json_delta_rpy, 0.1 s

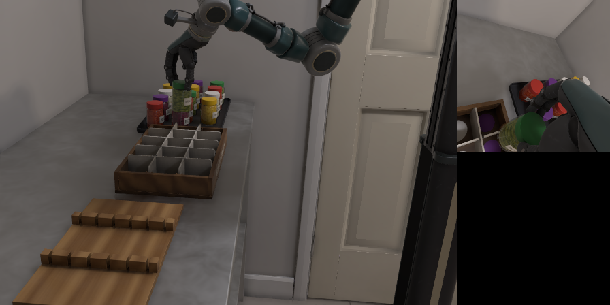R 516 -167 170, 0 -1 -100, 70 -71 1, 39, tips 15 19 124, 23 73 125, 6 74 125, -10 42 57, -22 41 51. Base. Camera 316 1021 446, 6 -93 -36, -100 -8 3

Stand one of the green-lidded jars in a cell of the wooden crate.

{"arm": {"position": {"x": 7.9, "y": 21.0, "z": -0.1}, "grip": 0.25}}
